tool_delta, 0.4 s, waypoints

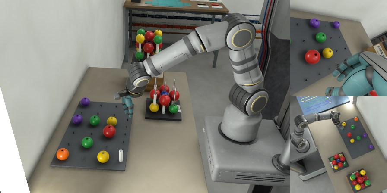R -36 580 814, 9 99 -11, -36 14 92, 23, tips 12 21 105, 18 57 105, 3 57 105. Base. Camera 747, 2 53 85, 100 -4 0

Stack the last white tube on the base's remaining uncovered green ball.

R555435572485506528499t500500500i500500500m500500500 B500500500
